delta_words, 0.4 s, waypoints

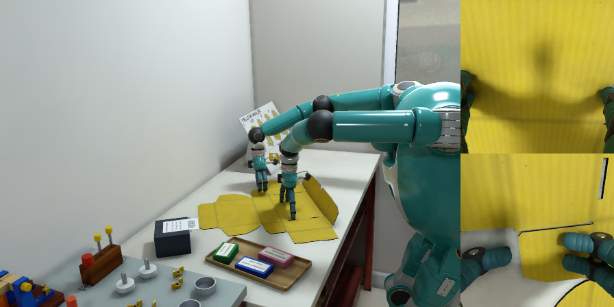R 82 689 1615, 2 99 -17, 10 -17 -98, 45, tips 0 -32 129, 12 30 131, -12 31 131. L 172 676 1409, -4 100 0, 9 1 -100, 126, tips 0 75 146, 12 -74 147, -12 -74 147. Base. Camera 693, -2 30 95, 100 7 0

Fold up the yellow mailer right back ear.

R left 3 down 2 near 16 tipaway 0 open 1t500499502i500500499m500500499 L right 4 down 19 near 2 tipnear 2 cw 1 close 8t500486504i500524507m500501499 B500500500
